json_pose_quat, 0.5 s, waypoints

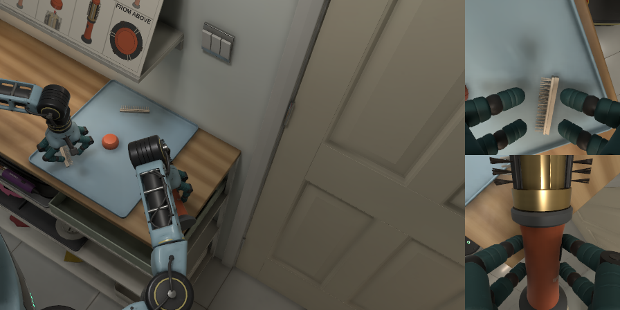R 506 74 115, 27 -7 -96, 95 -17 28, 34, tips 18 -25 130, 19 25 130, -19 24 130, -19 -24 130. L 342 366 30, 2 -1 -100, -100 -1 -2, 31, tips 19 23 109, 19 -24 109, -19 -23 109, -19 24 109. Base. Camera 178 -460 1213, 40 42 -81, 84 -53 13
{"right": {"position": [0.506, 0.074, 0.115], "rotation": [0.113, 0.761, 0.633, 0.083], "gripper": 0.034, "thumb": [0.018, -0.025, 0.130], "index": [0.019, 0.025, 0.130], "middle": [-0.019, 0.024, 0.130], "ring": [-0.019, -0.024, 0.130]}, "left": {"position": [0.342, 0.366, 0.030], "rotation": [0.006, -0.710, 0.704, -0.010], "gripper": 0.031, "thumb": [0.019, 0.023, 0.109], "index": [0.019, -0.024, 0.109], "middle": [-0.019, -0.023, 0.109], "ring": [-0.019, 0.024, 0.109]}, "base": [0.000, 0.000, 0.000]}

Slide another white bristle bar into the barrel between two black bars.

{"right": {"position": [0.505, 0.074, 0.117], "rotation": [0.112, 0.761, 0.633, 0.084], "gripper": 0.019, "thumb": [0.018, 0.006, 0.115], "index": [0.020, -0.021, 0.101], "middle": [-0.018, -0.021, 0.101], "ring": [-0.018, 0.021, 0.101]}, "left": {"position": [0.337, 0.367, -0.004], "rotation": [0.000, -0.672, 0.741, 0.000], "index": [0.019, -0.023, 0.109], "ring": [-0.019, 0.023, 0.109]}}
